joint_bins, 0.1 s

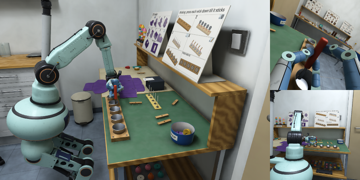R joints -20 38 122 -72 99 -98, 338 -112 112, 0 -100 3, -100 0 0, 26, tips 0 -11 147, 21 15 148, -22 15 148. Torso joints 152. Base. Camera 249 -1064 503, 19 91 -38, 98 -21 -1

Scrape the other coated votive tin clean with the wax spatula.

123 129 126 133 130 128 21 128 128 128 128 128 128 128 128 128 128 128 128 128
